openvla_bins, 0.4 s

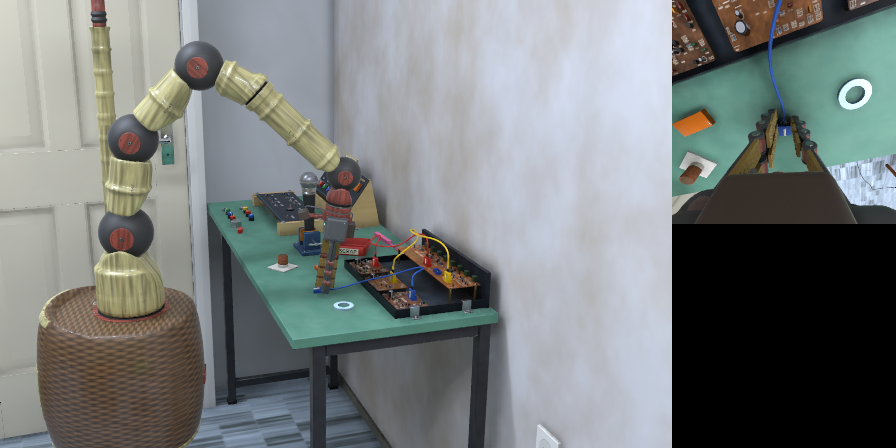R -25 145 1979, -16 95 27, 5 28 -96, 21. Base. Camera 707, 0 -96 -27

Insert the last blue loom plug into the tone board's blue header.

128 118 125 135 121 109 1 128 128 128
